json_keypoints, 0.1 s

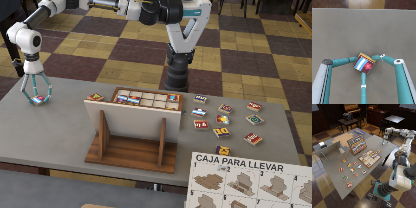R 259 -770 11, 0 0 -100, -62 79 0, 55, tips 0 -31 198, 31 17 199, -32 17 199. Base. Camera 1759 -685 936, -80 26 -54, 27 96 6
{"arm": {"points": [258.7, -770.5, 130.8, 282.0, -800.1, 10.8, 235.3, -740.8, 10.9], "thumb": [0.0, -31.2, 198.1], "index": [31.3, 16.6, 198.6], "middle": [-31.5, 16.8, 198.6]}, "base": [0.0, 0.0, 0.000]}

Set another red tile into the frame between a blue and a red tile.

{"arm": {"points": [259.8, -770.4, 144.5, 278.8, -794.2, 24.5, 240.7, -746.8, 24.5], "thumb": [0.0, -23.4, 196.4], "index": [13.8, 9.6, 195.1], "middle": [-13.2, 8.3, 194.7]}, "base": [0.0, 0.1, 0.000]}
